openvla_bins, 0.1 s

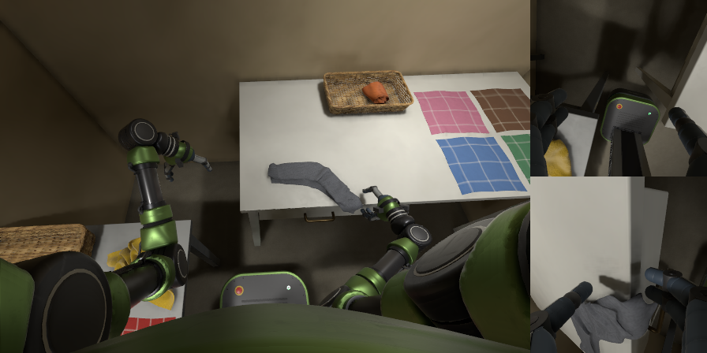R 394 97 914, -21 -11 97, 7 99 13, 60, tips 0 -39 146, 12 38 146, -12 38 146. L -263 -16 818, 0 47 88, 97 -20 10, 116, tips 0 67 145, 12 -66 147, -12 -66 147. Base. Head -3 62. Camera 1663, 0 -47 -88

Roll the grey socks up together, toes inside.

126 128 128 130 128 129 122 128 128 128 128 128 128 128 128 128 128 128 128 128 128 128 234 128 128 128 128 128 128 128 128 128 128 128 128 128 128
